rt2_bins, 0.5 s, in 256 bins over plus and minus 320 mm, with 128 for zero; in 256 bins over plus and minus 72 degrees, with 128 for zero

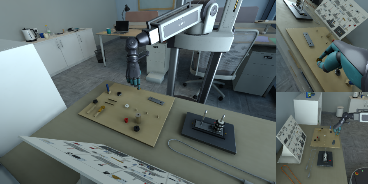R 553 -203 50, -4 8 -100, 90 44 0, 0, tips 15 37 122, 17 59 122, 6 32 77, -8 29 70, -17 30 61. Base. Camera 1068 87 443, -70 -40 -59, -46 89 -6

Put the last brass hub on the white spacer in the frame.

0 147 178 141 128 128 128 255 128 128 128 128 128 128 128 128 127 128 128 128 128 128 128 128 128 128
